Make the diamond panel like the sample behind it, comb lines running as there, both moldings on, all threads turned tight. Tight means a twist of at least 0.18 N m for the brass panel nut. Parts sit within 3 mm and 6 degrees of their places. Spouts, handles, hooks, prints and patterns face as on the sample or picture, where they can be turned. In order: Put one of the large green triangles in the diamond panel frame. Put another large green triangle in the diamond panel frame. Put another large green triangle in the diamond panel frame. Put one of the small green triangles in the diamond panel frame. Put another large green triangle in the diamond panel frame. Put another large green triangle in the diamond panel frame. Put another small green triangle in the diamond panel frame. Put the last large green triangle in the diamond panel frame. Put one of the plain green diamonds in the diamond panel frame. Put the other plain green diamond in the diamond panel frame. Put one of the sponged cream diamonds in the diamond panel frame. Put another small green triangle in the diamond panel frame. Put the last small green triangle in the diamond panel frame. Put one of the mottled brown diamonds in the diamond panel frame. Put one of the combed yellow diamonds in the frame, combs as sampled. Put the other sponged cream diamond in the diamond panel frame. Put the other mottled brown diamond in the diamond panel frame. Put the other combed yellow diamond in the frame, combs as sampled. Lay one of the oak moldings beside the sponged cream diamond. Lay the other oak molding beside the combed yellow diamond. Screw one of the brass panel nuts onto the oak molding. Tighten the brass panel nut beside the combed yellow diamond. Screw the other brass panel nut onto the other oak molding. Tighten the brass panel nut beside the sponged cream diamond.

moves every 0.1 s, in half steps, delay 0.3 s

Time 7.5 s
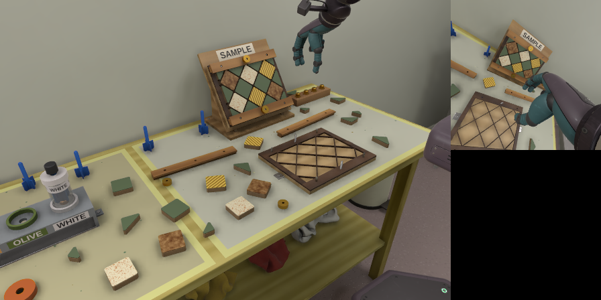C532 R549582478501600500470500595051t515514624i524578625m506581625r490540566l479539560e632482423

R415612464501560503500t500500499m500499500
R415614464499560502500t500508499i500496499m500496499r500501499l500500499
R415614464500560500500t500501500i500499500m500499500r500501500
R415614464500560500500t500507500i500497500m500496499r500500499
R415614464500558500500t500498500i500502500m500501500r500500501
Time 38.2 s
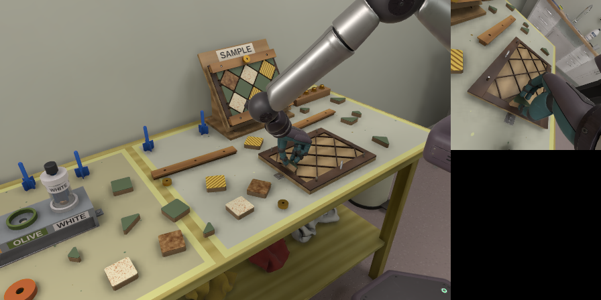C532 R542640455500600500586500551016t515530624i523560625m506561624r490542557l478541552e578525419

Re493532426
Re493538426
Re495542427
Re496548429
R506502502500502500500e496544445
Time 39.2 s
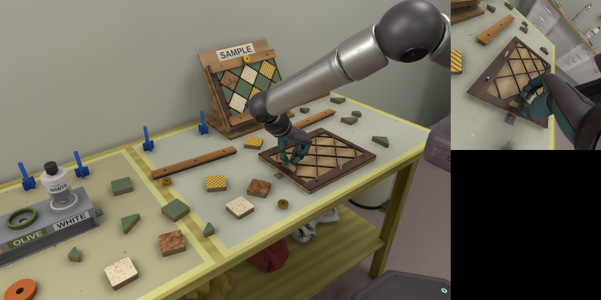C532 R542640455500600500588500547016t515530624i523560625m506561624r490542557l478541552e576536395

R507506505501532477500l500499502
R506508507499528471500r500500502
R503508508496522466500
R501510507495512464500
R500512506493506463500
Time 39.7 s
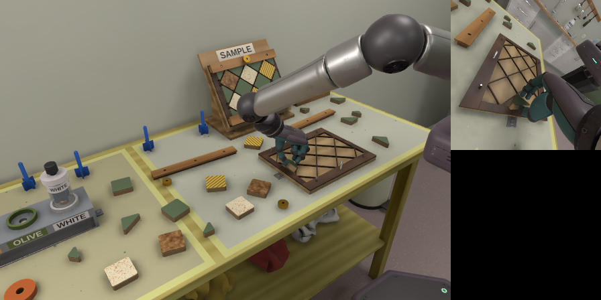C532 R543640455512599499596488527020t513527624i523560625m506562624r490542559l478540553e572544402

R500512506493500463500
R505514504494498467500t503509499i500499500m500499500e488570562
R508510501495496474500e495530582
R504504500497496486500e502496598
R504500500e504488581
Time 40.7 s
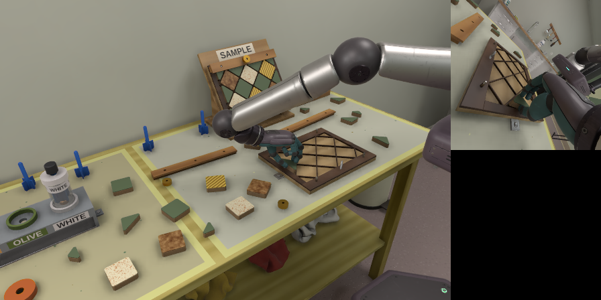C532 R542641455541591494589461526017t514529624i523559625m506561624r490542559l478540554e568558427

hold
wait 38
Rt502505499i500501500m500501500r500499501l501500501
Rt501499500i500507501m500506501r500499503l501500502
Rt501492500i500513501m500512501r500498504l500500502
Rt501490500i500514500m500513501r500498504
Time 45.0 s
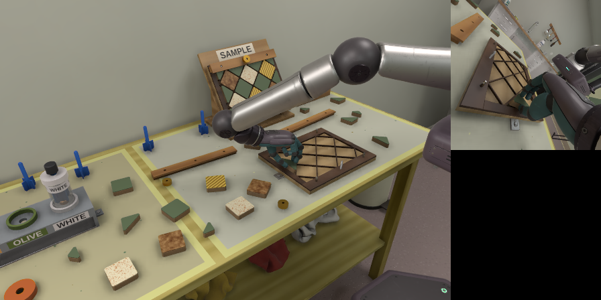C532 R542641455541591494588461526017t514529624i523560625m506562624r490541560l479540554e568558427

Rt501489500r500499503l500500502
Rt502489501r500500502
R502492501499498502500t502489501l500500502
R506482500500496506500t503489501r500501501
R520474508501490513500t503489501
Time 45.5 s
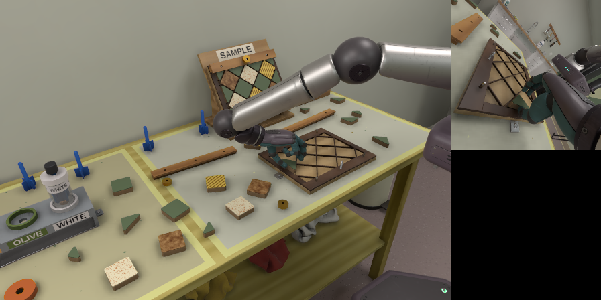C532 R543641455542591494588461526037t514523623i523575625m506576625r490540565l478540557e569558427

R540470514504484523500t501495500l501499501
R564472523504476534500t499503500
R581478530503472542500t499505500
R592484535499468545500
R597490537497468544500
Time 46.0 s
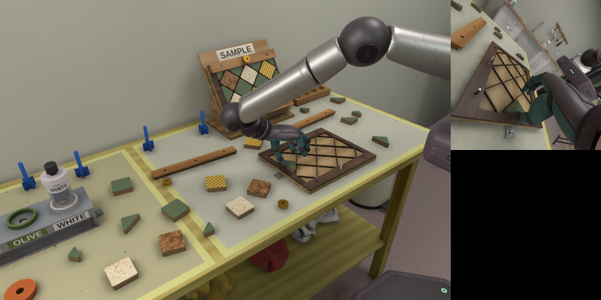C532 R548636458528596499590474535047t516514625i523576625m506576626r490540566l479539559e572541423

R610494542499474536500
R624496550498480527500e566412513
R638498559498488516500
R645500562498494510500
R649500564
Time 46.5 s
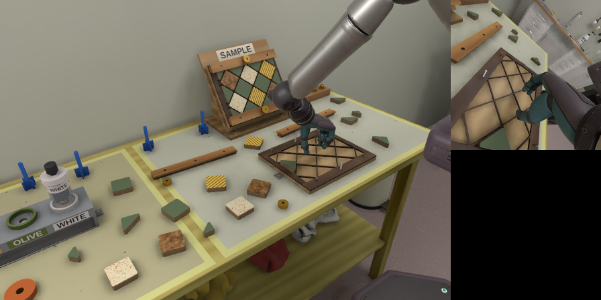C532 R567635466503600501586497551044t515517625i523576625m506576626r490540566l479539559e586513420

R649500564
R648500566
R648502566e515490543
R641506563e509500547
R630512556e500510548
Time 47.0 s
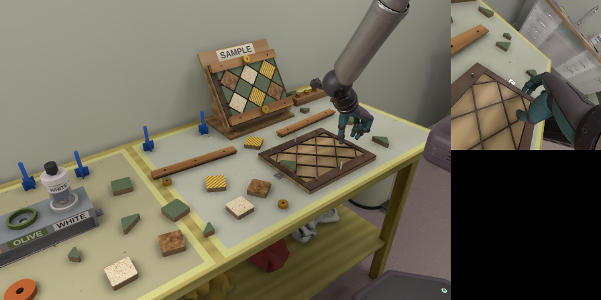C532 R597635480498600500585502553044t515517625i523576625m506576626r490540566l479539559e594505427

R609520546e489524543
R585526536e478532539
R552528521e474534528
R528526511e475532518
R510518502e483522506
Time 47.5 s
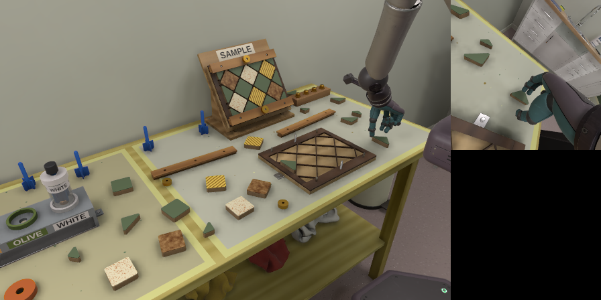C532 R622638491498600500585502553044t515517625i523576625m506576626r490540566l479539559e594507436

R504510500e490512503
Re497504501
hold
hold
hold
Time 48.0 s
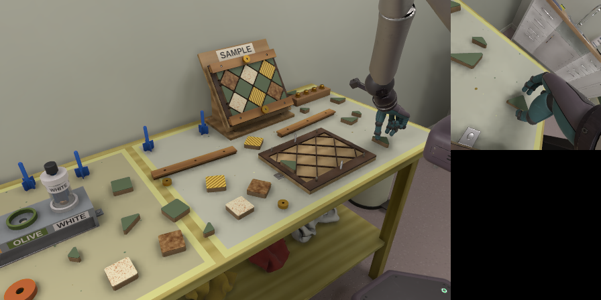C532 R625642492499600500585501553044t515517625i523576625m506576626r490540566l479539559e591511439

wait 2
R502502501
R502508501
R502516501501498498500
R500520500
R500520500
R500514500
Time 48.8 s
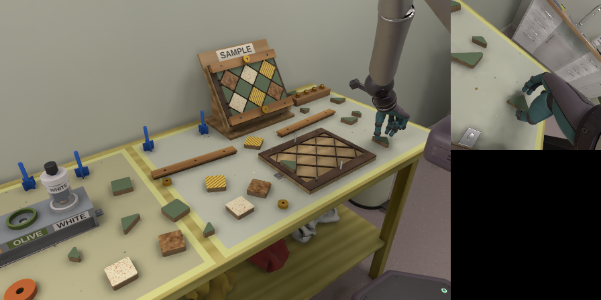C532 R625643492499600500585501553044t515517625i523576625m506576626r490540566l479539559e590512439

hold
hold
R503500499
hold
hold
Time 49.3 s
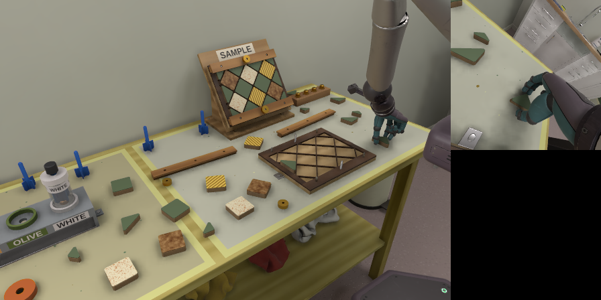C532 R625646492500600500584500554044t515517625i523576625m506576626r490540566l479539559e587516439

hold
R503500497t500505500i500496500m500495500
hold
R503502497t500505500i500496500m500495500
Rt499505500i500496500m500495500
Rt499505500i500496500m500495500
Rt500505500i500496501m500494500
Rt500501500i500496501m500499500
Rt500502499i500499500m500498499
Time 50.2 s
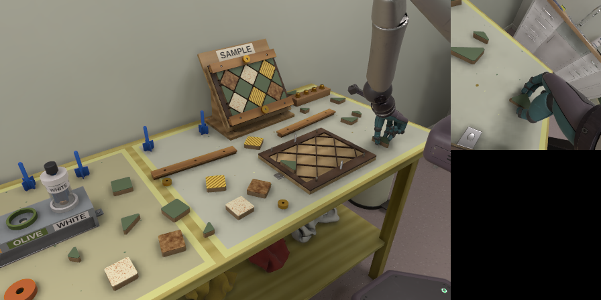C532 R625647492500600500584500554031t515523625i523570625m506569626r490540566l479539559e587516439

Rt500507498i500498498m500497498r500500499
Rt501512497i500497498m500495498r500500497l500500498
Rt501510498
Rr500500497l501500497
Rr500500497
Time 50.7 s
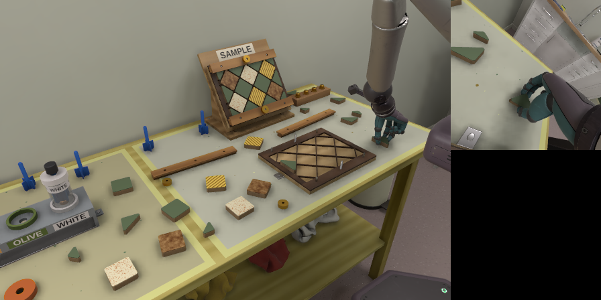C532 R625647492500600500584500554027t515525624i524568625m506567625r490540566l479539559e587516439

Rl501501498
R503500499r500500497l500500498
hold
Rr500501497l500500498
hold
hold
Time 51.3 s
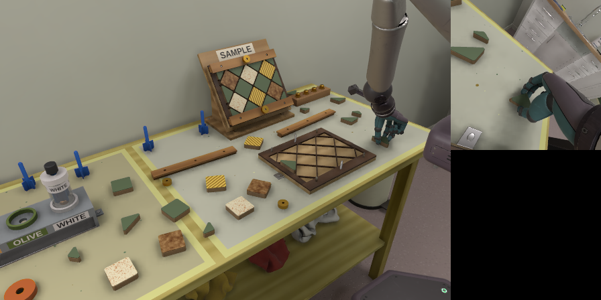C532 R625647492500600500584500554027t515526624i524568625m506567625r490540560l479540554e587516439

R503490499500498500500r500501498l500501499
R501478498500492500500
R497464497500482500500
R490454492500468500500
R476448480500454500500
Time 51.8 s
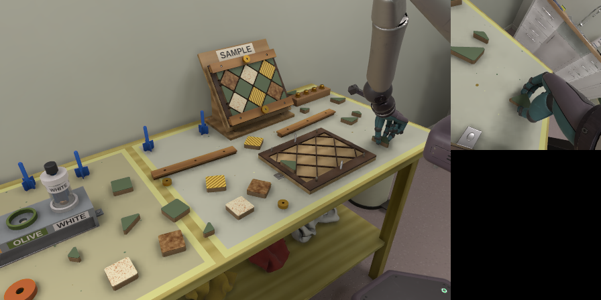C532 R625645492500600500583500556027t515526624i524568625m506567625r490542557l478541552e587515438

R460446467500440500500
R443454454500430500500
R432464445502424501500
R422478441502420501500
R421486438502418501500
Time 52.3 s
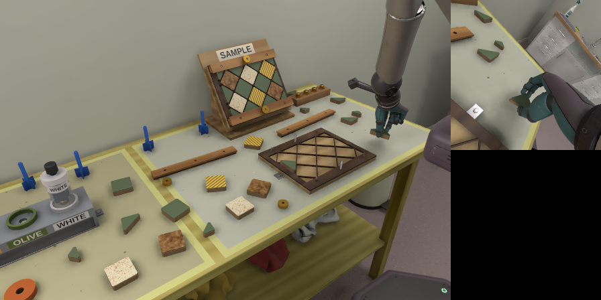C532 R619636487500600500560500580027t515526624i524568625m506567625r490542557l478541552e590508421

R421492438500416500500e493584325
R421496438500416500500e500598334
R421502440500418500500e507604352
R422506441499422502500t501510498i499496499m500494498r499501499l500501499e512602378
R428510448499430502500t501511498i499495499e512594406
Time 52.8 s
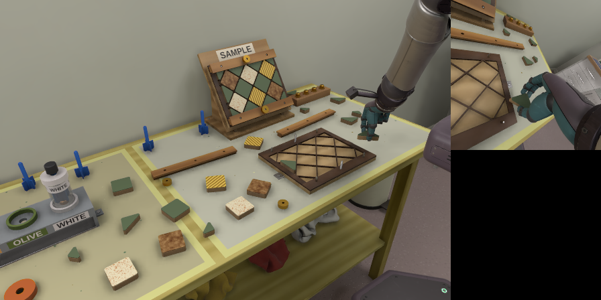C532 R602633475500600500505500600027t515526624i524568625m506567625r490542557l478541552e588520386

R437514453499436502500t501512497
R450518463499448502500
R464522473499460502500
R479526483500474500500t500509498
R488526491500484500500t500507499i499496500m500495499
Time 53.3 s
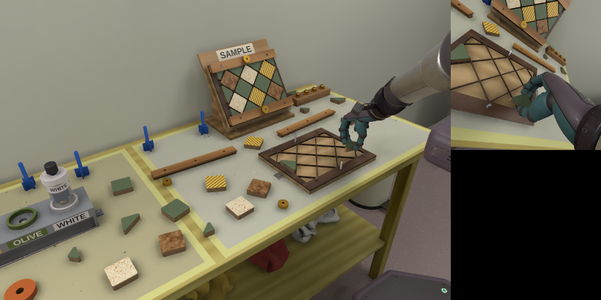C532 R587635464500600500456500590026t515526624i524568625m506567625r490543556l478542551e589539366

R495524496
R498518499t500508498i499496499e496534494
R502512501e498524495
Re500514496
hold
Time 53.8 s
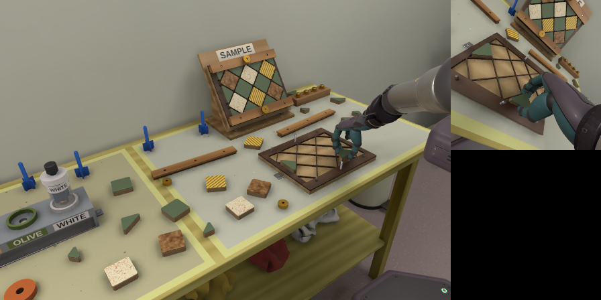C532 R584640462500600500445500583027t515525625i523567626m506566626r490543556l478542551e588548364

R502500501
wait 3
R501500503494498498500
R499500504488498493500
R498502506483498489500
R498504506481498488500
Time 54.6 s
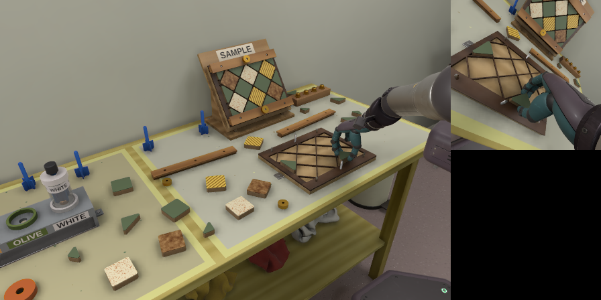C532 R584641462500600500445500583027t515525624i523567625m506566626r490543556l478542551e588550364

R500506506
R500506504493500495500
R499504504
R499502504
R499500504503500503500
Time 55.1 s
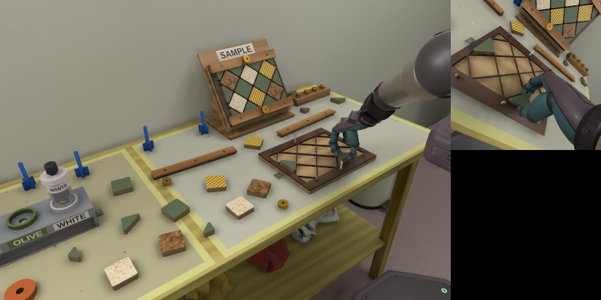C532 R583642463507599489444512582027t515525624i523567625m506566626r490543556l478542551e583542374

R501500503507500505500
R503502497513500510500
R507502494517500511500
R507502494515500510500
hold
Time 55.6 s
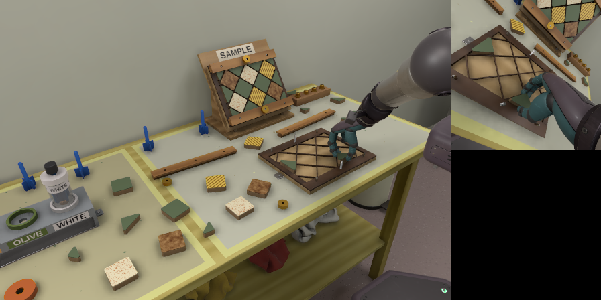C532 R583642463505599491444510582027t515525624i523567625m506566626r490543556l478542551e583544372

hold
hold
hold
Rt500507499i500498500m500497499
R502498501t500502500i500499500m500499500
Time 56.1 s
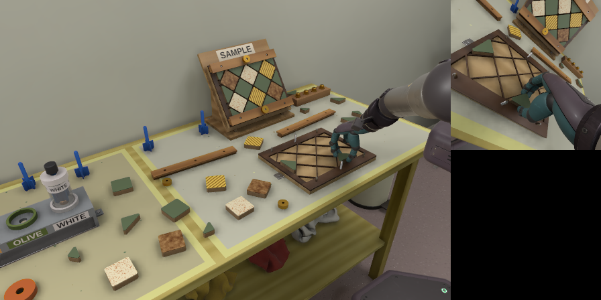C532 R583643463500600499444501583027t515525624i523567625m506566626r490543556l478542551e586550366

Rt500499500i500501500m500501500
R502496501t500497500i500503500m500503500
R502488501500502500500t500495500i500505500m500505500
R503480503500508500500t500491500i500510500m500512500r500500503l501498502e509474499
R507472514500520500500t500494500i500507500m500509500r500499504l500499503e509452506
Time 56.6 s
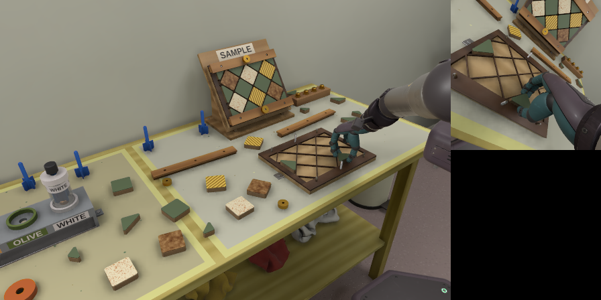C532 R583643463500600499444501583030t515523624i524569625m506568626r490543556l478542551e586550366

R513470527502534501500m500505499r500498507l501498506e506434522
R519472544501550503500m500500499r500499504l500500504e498410553
R524480559502564501500r500501503l500500502e492396579
R528486569500570500500r500500502l500500502e488388610
R532490577502568501500r500500502e490390634
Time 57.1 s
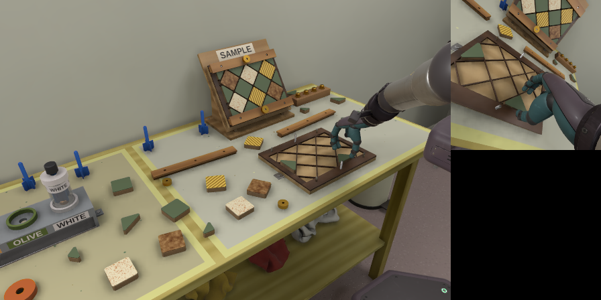C532 R585638466500600499459500591047t515516624i524578625m506578625r490541562l478540557e587540369

R537492597502554501500e478428640
R546494617502538501500r500500501l501500501e467474636
R554496634501522498500r500499501e455520624
R558498642e451542623
R558498642r500499501e457552625
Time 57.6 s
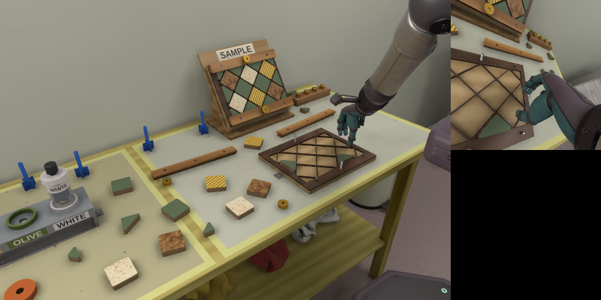C532 R593636487499600500503500600047t515516624i524578625m506578625r490541565l478540559e583522395

R558500642e468552629
R555504632l500499501e480550626
R551508620e490546617
R542514599e494546597
R532520575
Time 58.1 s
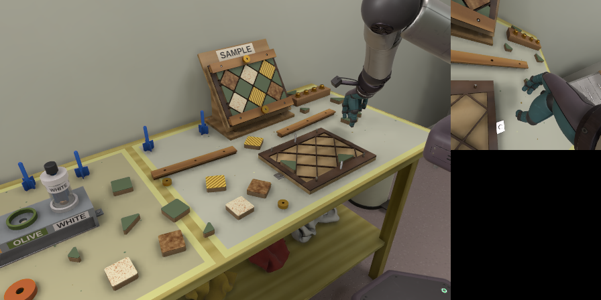C532 R603636514500600500505500600047t515516624i524578625m506578625r490540566l479539559e575531423

R521524545
R511524522
R504516506
R502508501
hold
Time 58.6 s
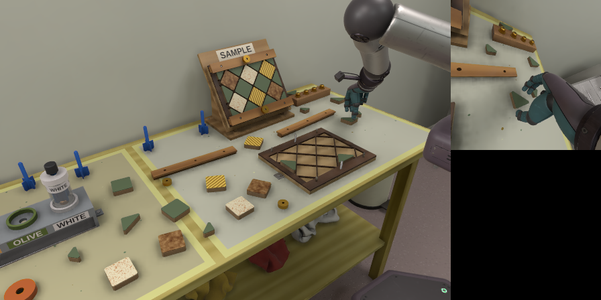C532 R610640529500600500505500600047t515516624i524578625m506578625r490540566l478539560e575539438

hold
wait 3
R503504499
R503510499
R503518499
R501524498
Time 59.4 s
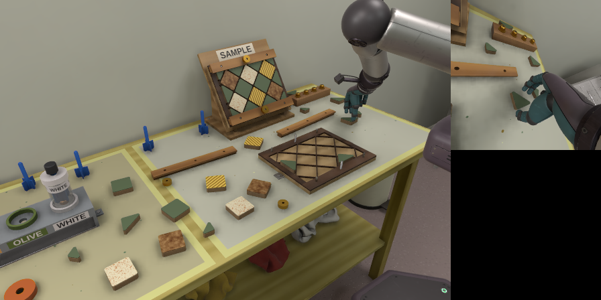C532 R610642529500600500505500600047t515516624i524578625m506578625r490540566l478539560e574541438

R501522498
R501518498
hold
hold
R503500499
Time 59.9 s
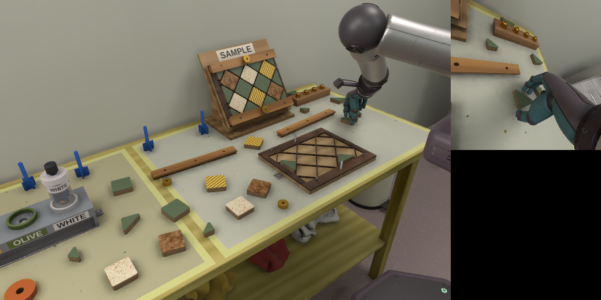C532 R609646529500600500505500600047t515516624i524578625m506578625r490540566l478539560e573545439

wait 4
Rt500505500i500495500m500495500
R503500497
Rt500505500i500495500m500495500
Rt500504500i500495500m500495500
Rt500504500i500495500m500496500
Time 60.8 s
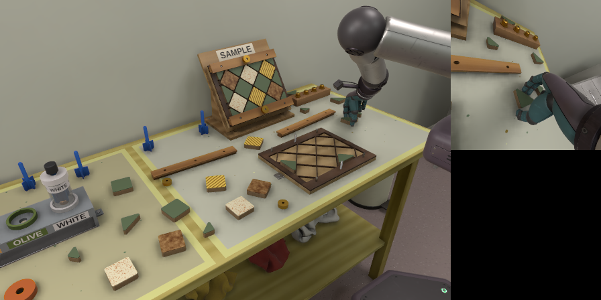C532 R609646528500600500505500600038t515520624i524573625m506573625r490540566l478539560e573545439

Rt500504500i500495500m500496500
Rt500501500i500499500m501500500
Rt500505499i500498499m500498499r500500499l501501499
Rt501510498i499496499m500497499r500500497l501500497
Rt501512497i499494498m499495498l501500497
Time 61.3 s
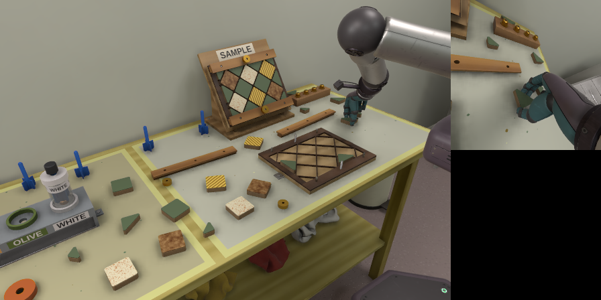C532 R610646528500600500505500600033t515522625i524569626m506570625r490540566l478539560e573546439

R502494501500502500500i499494499r500500497l501500497
R503484499500504500500t501511498i499493499m500494499r500500497l501500497e503486497
R499472493499512502500r500500497
R495458481499520502500r500500497l500500498
R487458467500528500500
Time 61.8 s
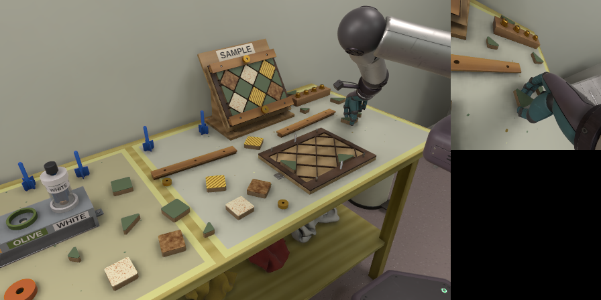C532 R609646528500600500506500600031t515524624i524569625m506569625r490540562l479539556e573545438

R485466457500530500500t501512497r500501497l500501498
R483478452500530500500
R477480454500528500500e615358563
R470480445502534501500r500501499l500501499e620374567
R461480424502546501500
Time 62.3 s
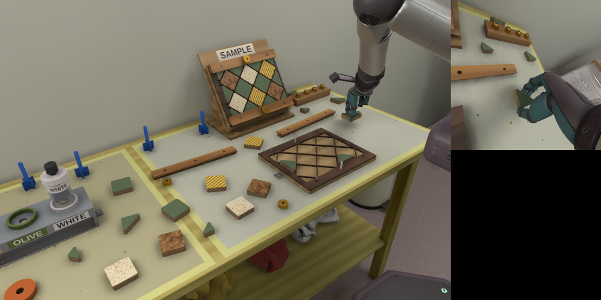C532 R607639522500600500524500597031t515523624i523569626m507569625r490540558l479540553e581524437

R455486402500558500500
R450494387498562499500t501512498r499501499l500501499
R450502387496562499500
R455506396496558499500
R462508412496552499500m499495498r500502499
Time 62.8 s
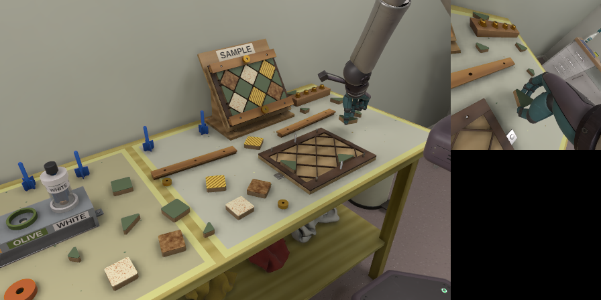C532 R598636506499600502555499583030t515523624i523569626m507569625r490541557l478541552e598505444

R469508427497542501500
R477512445498530499500
R486516464498518499500e487514501
R494518478500510500500
R499518491
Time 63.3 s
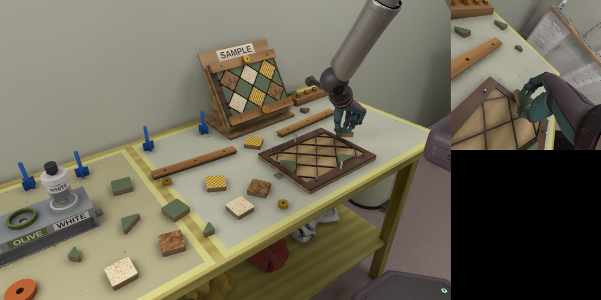C532 R589637488500600501581500559031t515523624i523569626m506569625r490543556l478542551e595507440

R501514496499502502500
R501508498
hold
hold
hold
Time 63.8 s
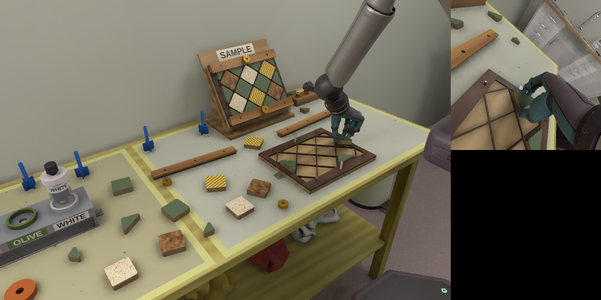C532 R588640486500600500583500556031t515523624i523569626m506569625r490543556l478542551e593509441

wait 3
R504500501505502493500
R504502501510502487500
R503504499511502483500
R499506497511500483500
R501508498510500487500
R499508497
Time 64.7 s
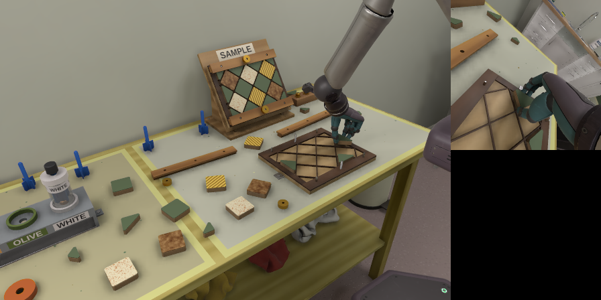C532 R588641486504600503584495555031t515523624i523569626m506569625r490543556l478542551e590512439

R499506497
R498504495
R497504497499500504500t500511497
R499504497494500509500
R503506499490500513500
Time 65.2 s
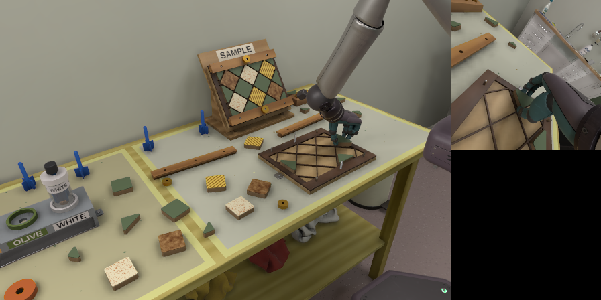C532 R588642486511599508583486554030t515524624i523569626m506569625r490543556l478542551e587515437

R507506503486500518500
R508506501490500515500
R506504500
hold
hold
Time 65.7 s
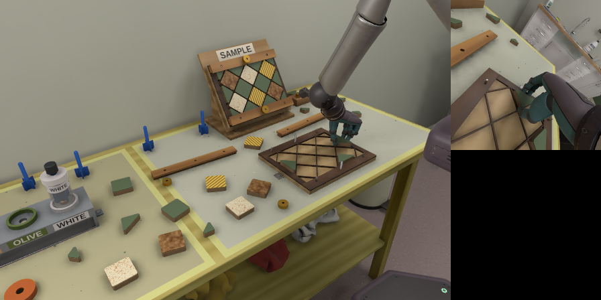C532 R588643486502600502584497554030t514524624i523569626m506570625r490543556l478542551e590512440

hold
Rt500505499i500496499m500497499
R503500499t501500500i500499500m500499500
Rt500498500i500502500m500502500
R503498499t500496500i500505500m500505500
R503490499t500497500i500505500
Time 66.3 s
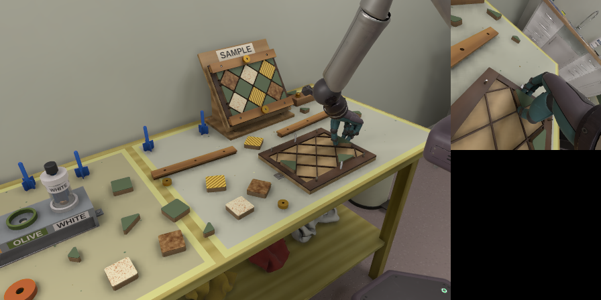C532 R588643486501600502584498554031t514524624i524569626m506570625r490543556l478542551e591512440

R505478504499498502500
R517466526499494502500i500503500r500499502l500499501
R534460555500492500500r500498506l501498505e536472523
R552466590500488500500i500501500r500499504l500499504
R566476615500486500500t500499501r500497504l501498504
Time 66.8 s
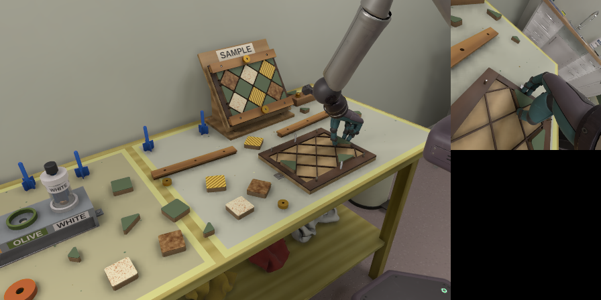C532 R588641486501600501583499555040t514520624i524574626m506575625r490543556l478542551e593509440

R577488630500484500500r500498504l501498503
R581494638500482500500l501499503
R582496639500482500500t501500500
R581498638499482502500r500500502l500500501e538516578
R576502632500484500500l500500501e541520581
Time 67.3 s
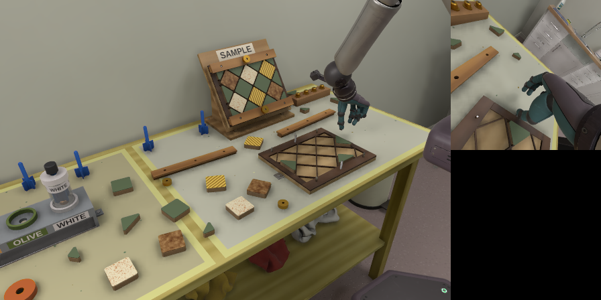C532 R602636510501600501577499564042t514518625i524576626m506575625r490539564l479538558e600507451

R572506621502484501500r500501501
R561514602502488501500r500501501l500501501
R548520579502490501500
R530524549
R516524524500496500500
